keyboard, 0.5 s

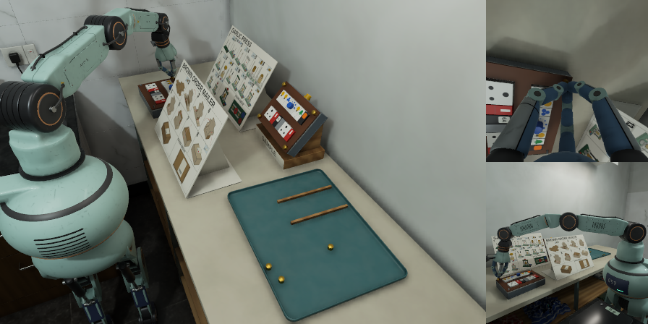R -329 713 1498, 6 97 23, 98 -11 19, 0, tips 0 -6 147, 7 4 147, -6 4 148. Base. Camera 792, 0 64 77, 100 0 0

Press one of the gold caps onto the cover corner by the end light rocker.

> f16 w1 z33 thumb 0 25 -20 index -28 -16 -31 middle 28 -16 -31
